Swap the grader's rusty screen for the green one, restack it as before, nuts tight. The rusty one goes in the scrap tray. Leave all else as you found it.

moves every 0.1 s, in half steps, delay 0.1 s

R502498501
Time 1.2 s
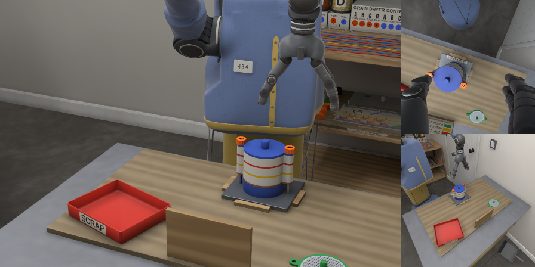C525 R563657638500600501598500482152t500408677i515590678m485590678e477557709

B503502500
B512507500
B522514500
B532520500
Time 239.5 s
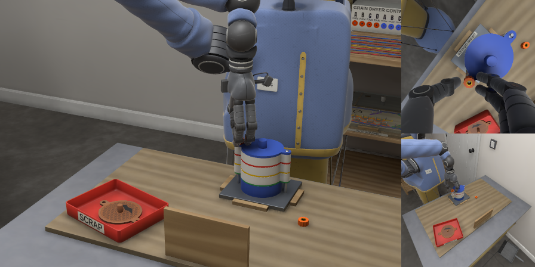C525 R526681639500600500521500402032t500473676i515528678m485527678e429572686

R509458494500486500500e512470524
R517450484500470500500i500498500e533448533
R529462466500446502500e548452513
R541476449499422502500e551474482
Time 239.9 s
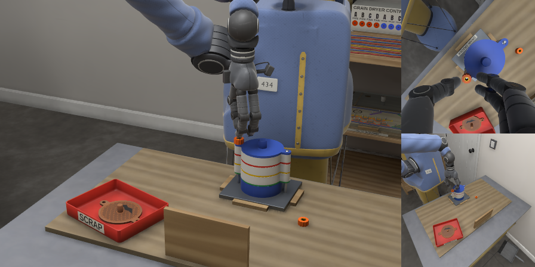C525 R527673637500600500532500405032t500473677i515527678m485526678e434565691

R544496442500414500500e545498456
R542508443500416500500
R542516445500414500500
R545520446498410500500e554498460
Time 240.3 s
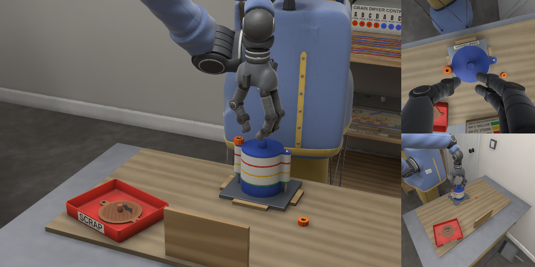C525 R537672623500600501586501448031t500473677i515526678m485526678e448562681

R547524446498408500500e557496464
R546530444498406500500e559498463
R544536442498406500500e561502463
R542538445498404500500e559504463
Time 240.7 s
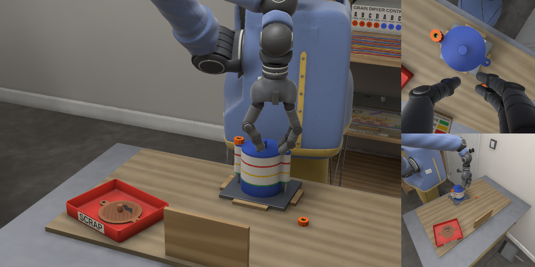C525 R545678612500600501600500507031t500473677i515526678m485526678e459560675

R541540447500404500500e559506463
R541544449500404498500e561508465
R539548449498404499500e562510467
R536552452498404499500e562512467
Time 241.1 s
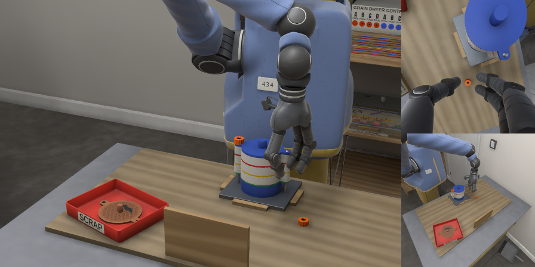C525 R554687599500600502569499572031t500473677i515526678m485526678e474561667

R535558457498402499500e561514465
R530562462498406499500e558516468
R522558472498418500500e540524470
R515548484498432500500e522528472
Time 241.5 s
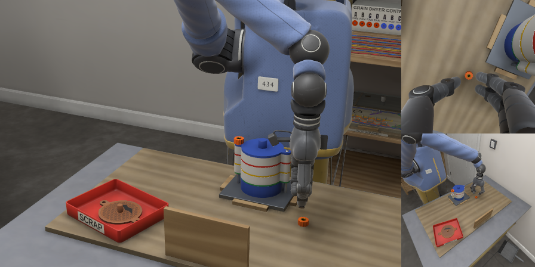C525 R562702588499600501495499600031t500473677i515526678m485526678e491565659

R509532494498456499500e503524479
R504518499498476499500e492520483
R500506502498490500500e491514488
hold
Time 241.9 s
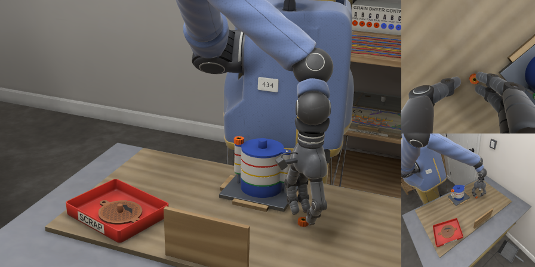C525 R563709587500600500466500594031t500473677i515526678m485526678e491568656

hold
hold
R503502512
R503508522
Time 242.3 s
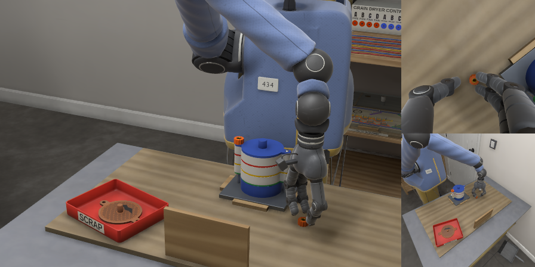C525 R563709587500600500466500594031t500473677i515526678m485526678e491568655

R503514520
R503518514
R501520506
R501520504
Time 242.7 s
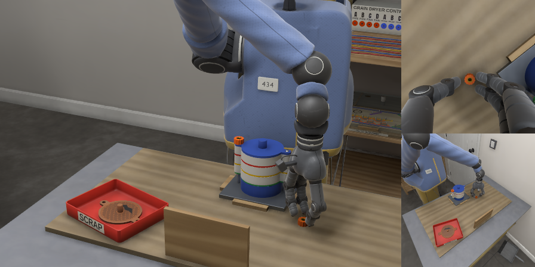C525 R563713590499600500466500594031t500473677i515526678m485526678e490570654

hold
R502502501
R502500501500500498500
hold
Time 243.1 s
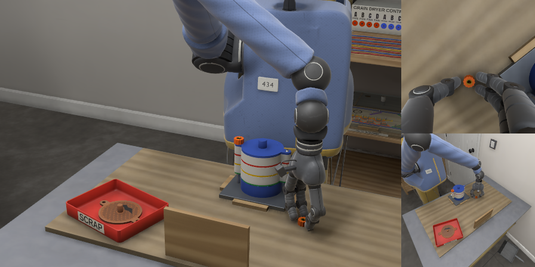C525 R563715590500600500466500594031t500473677i515526678m485526678e490571653

R502500501500500500500
Rt500504500i500496500m500496500
Rt500505500i500495500m500495500
Rt500505500i500495500m500495500
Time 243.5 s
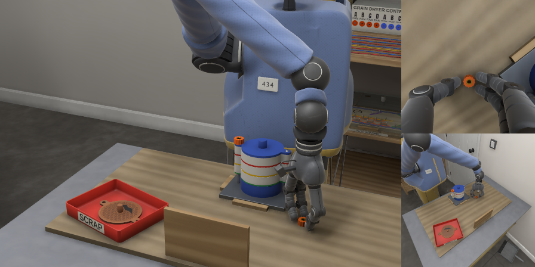C525 R563715590500600500466500594030t500473677i515525678m485526678e489571653

Rt500505500i500495500m500495500
Rt500505500i500495500m500495500
Rt500505500i500495500m500495500
Rt500499500i500500499m500495500
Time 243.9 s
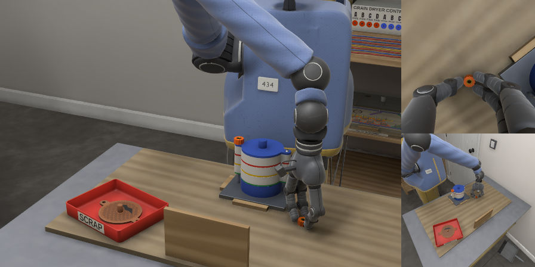C525 R563715590500600500466500594019t500479677i515520678m485520678e489571653

Rm500495500
Rt500504499i500497499m500498499
Rt500509497i500493498m500496498
Rt500514495i500490497m500494497
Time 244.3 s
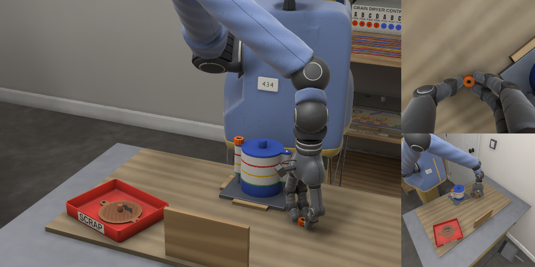C525 R563715590500600500466500594018t500478677i515520678m485517678e489571653

Rt500514495i500490497m500492497
hold
Rt500512496i500490497
hold
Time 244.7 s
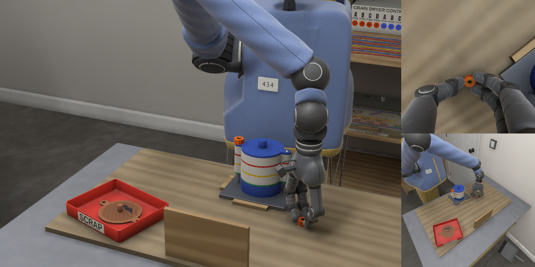C525 R563715590500600500466500594014t500482676i515519678m485517678e489571653

hold
R500488502
R501474504500494500500e505484511
R499458515500472500500e507466527
R498446527500446502500e508454541
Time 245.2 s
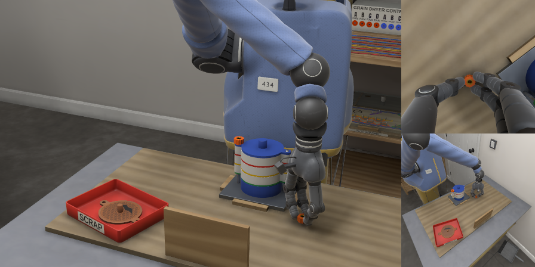C525 R563710592500600500457500590014t500482676i515519678m485517678e490567657

R494438536500422500500e509444553
R494436543500404500500
R492436545500398500500
R493436547500396502500e513440571
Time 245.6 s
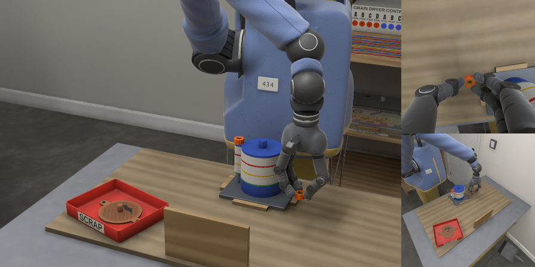C525 R561697600500600500410500543014t500482676i515519678m485517678e491553671

R493438547500398502500e518442574
R493438547502398501500e516446574
R491438547502396501500e512448577
R491438549502396500500e513452579
